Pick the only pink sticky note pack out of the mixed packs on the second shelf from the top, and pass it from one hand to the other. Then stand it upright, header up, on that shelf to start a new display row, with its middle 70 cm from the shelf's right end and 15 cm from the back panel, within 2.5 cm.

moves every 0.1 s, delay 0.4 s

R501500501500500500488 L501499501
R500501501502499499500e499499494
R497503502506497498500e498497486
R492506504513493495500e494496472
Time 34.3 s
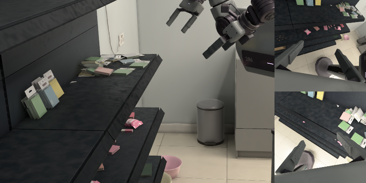C517 R539582770435572474447483583104e565492748 L560578617445565552566496575104e646560553

R487510506521489491500e480500460
R483513508527486488500e465508450
R480515509530484487500e462514445
R478514510532483487500e461521442
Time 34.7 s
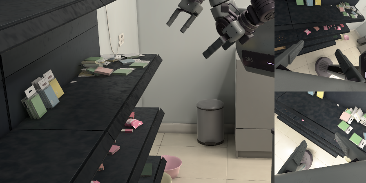C517 R537583771439576477443477579092e564492743 L560578617445565552565496575104e646560553

R479513512532483487500e457531440
R479512513533483487500e455541440 L503499501
R477511513532483488500
R473509513532483490500
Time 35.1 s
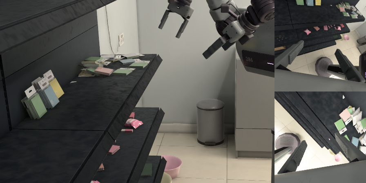C517 R529589774456590500423462551092e550497722 L560578617445565552565496576104e646560553

R468507513533483491500
R463505512534482493500
R460504511533481494500
R458503511533481495500
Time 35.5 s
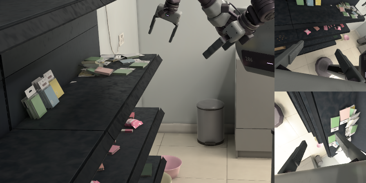C517 R520593778466590528409461516092e538509704 L560578617445565552565496576104e646560553

R457502511533481495500e488587466
R457502510533481495500e493591475
R456501509533480495500e498596481
R456501507533480496500e507596490
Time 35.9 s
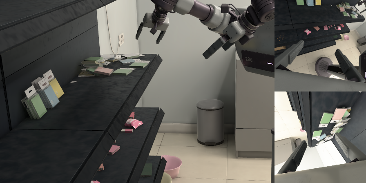C517 R502596783462569562408475471092e526543680 L560578617445565552565496575104e646560553

R456501506532481496500e513600500
R455501505533481495500e519603512
R455500504533481495500
R456501502532480495500
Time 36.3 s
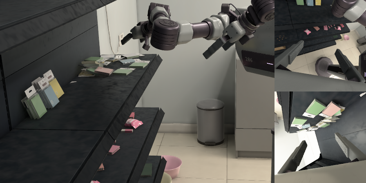C517 R484597786447540575419503441092e524580673 L560578617445565552565496575104e646560553

R457502501531479493500
R463505500529480489500
R471508500526481484500
R479511500523482479500
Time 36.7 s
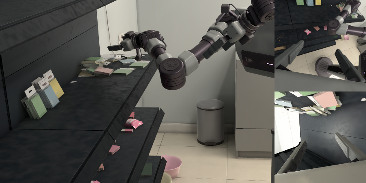C517 R465599787429511569439539431092e532619682 L560578617445565552565496575104e646560553

R485513501522483474500e498512542
R488514501521485471500
R490515502520486471500
R491516502520486471500
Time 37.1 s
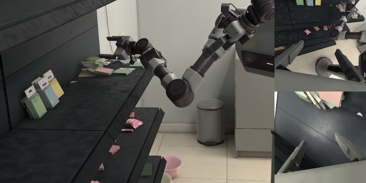C517 R452603786414507551470574439092e539639703 L560578617445565552566496575104e646560553

R492517504520485471500
R493517505519486471500
R494516505519487471500
R497515504517491472500
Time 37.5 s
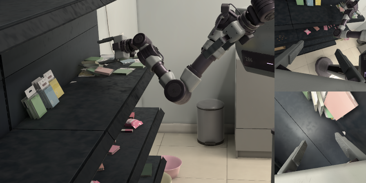C517 R447610787412529538515592464092e537642723 L560578617445565552566496575104e646560553

R499514503514496473500
R502513503512503475500
R505511503511508478500
R508510503510512479500
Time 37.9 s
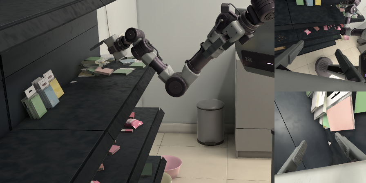C517 R445617788421551534552585492092e539641746 L560578618445565552566496575104e646560553

R508509502509513480500
R509508502509514480500
R509507502509513479500
R509506502509513480500
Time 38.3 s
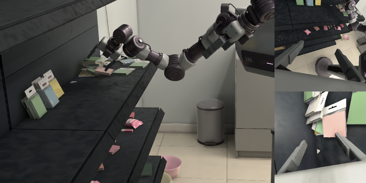C517 R445624790449568552580560501092e537623773 L560578617445565552565496575104e646560553

R508505501508512482500
R507503501507510486500
R505501500505506490500
R504501500502503494500e492498487
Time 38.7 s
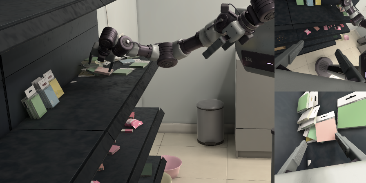C517 R448627791477570567592537492092e530613774 L560578617445565552565496575104e646560553

hold
hold
hold
hold
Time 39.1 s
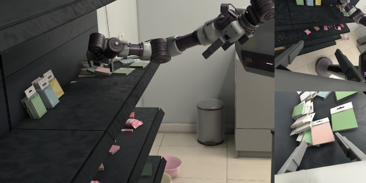C517 R450629792500566575596521482092e522606767 L560578617445565552565496575104e646560553

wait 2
R503500500
R504501502
R504503504
R504506505
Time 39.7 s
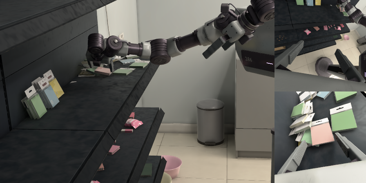C517 R450629792500566575596520482092e522606766 L560578617445565552565496575104e646560553

R503508504
R502507502
R502504501
R502502501
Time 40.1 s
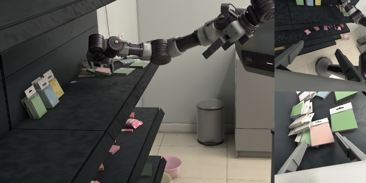C517 R451631793500566575596520482092e523607767 L560578617445565552566496575104e646560553

hold
hold
R502499499501500500477
hold
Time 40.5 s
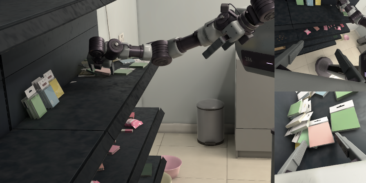C517 R451633794500566575596520482092e523608767 L560578617445565552566496575104e646560553

R502499500500500500500
hold
hold
hold
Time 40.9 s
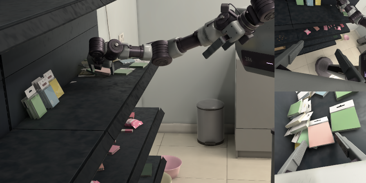C517 R451634794500565576596520482092e523608767 L560578617445565552566496575104e646560553

hold
hold
R502498499
R502498498
